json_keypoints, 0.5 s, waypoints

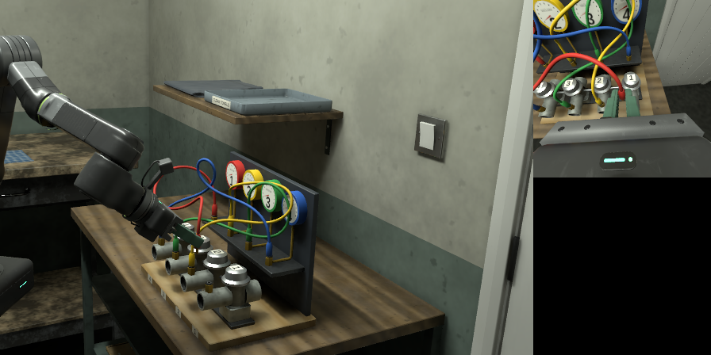R 682 -203 198, 63 48 -61, 60 -80 -1, 12. Base. Camera 954 -1321 648, -12 96 -27, 99 13 5
{"arm": {"points": [605.9, -261.1, 271.3, 672.4, -190.9, 198.6, 691.3, -216.1, 198.3]}, "base": [0.0, 0.0, 0.000]}

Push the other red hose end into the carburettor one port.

{"arm": {"points": [628.3, -276.1, 225.3, 700.1, -209.5, 155.3, 712.2, -225.5, 155.3]}, "base": [0.2, 0.0, 0.000]}
